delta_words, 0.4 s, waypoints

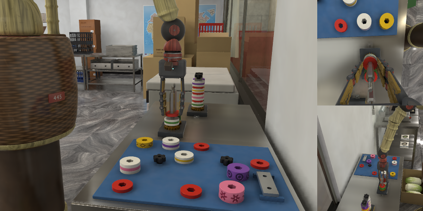R 49 269 999, 0 100 0, -98 0 17, 47. Base. Camera 361, 0 25 97, 100 0 0

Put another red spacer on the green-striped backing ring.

R down 11 tipaway 0 open 13 B500500500
